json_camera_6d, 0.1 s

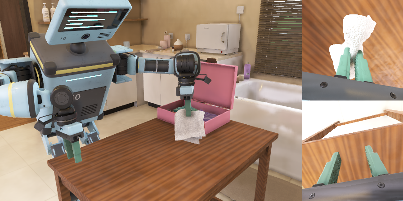R -260 189 857, 12 97 22, -68 -8 73, 47. L 158 52 1070, 9 97 24, -23 26 -94, 10. Base. Camera 1287, -3 -95 -31
{"right": {"position": [-0.260, 0.189, 0.857], "rotation": [-0.726, 0.232, -0.648, -0.678, -0.081, 0.731], "gripper": 0.047}, "left": {"position": [0.158, 0.052, 1.070], "rotation": [0.970, -0.033, -0.242, -0.226, 0.258, -0.939], "gripper": 0.010}, "base": [0.000, 0.000, 0.000]}

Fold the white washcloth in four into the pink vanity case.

{"right": {"position": [-0.260, 0.189, 0.857], "rotation": [-0.726, 0.231, -0.648, -0.678, -0.081, 0.731], "gripper": 0.047}, "left": {"position": [0.186, 0.043, 1.089], "rotation": [0.983, -0.064, -0.169, -0.149, 0.243, -0.959], "gripper": 0.006}, "base": [0.000, 0.000, 0.000]}
